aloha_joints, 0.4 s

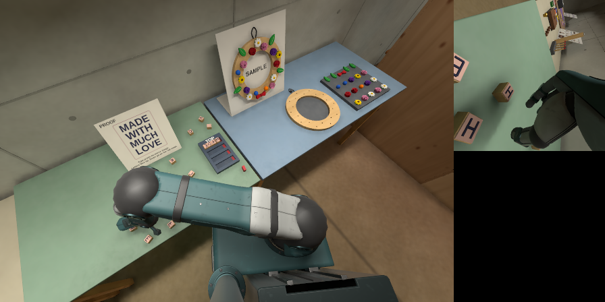R joints -78 69 98 -33 -43, 192 575 57, 46 18 -87, -36 93 0, 24, tips 15 19 124, 15 75 125, 7 43 74. Torso joints 831. Base. Camera 5 168 945, 48 -4 -87, -8 -100 0
[-1.364, 1.199, 1.717, -0.578, -0.749, 0.25, 0.015, 0.019, 0.124, 0.015, 0.075, 0.125, 0.007, 0.043, 0.074, 0.831, 0.000, 0.000, 0.000]

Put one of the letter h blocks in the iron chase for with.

[-1.434, 1.237, 1.685, -0.594, -0.774, 0.26, 0.015, 0.020, 0.124, 0.016, 0.075, 0.125, 0.007, 0.043, 0.073, 0.831, 0.000, 0.000, 0.000]
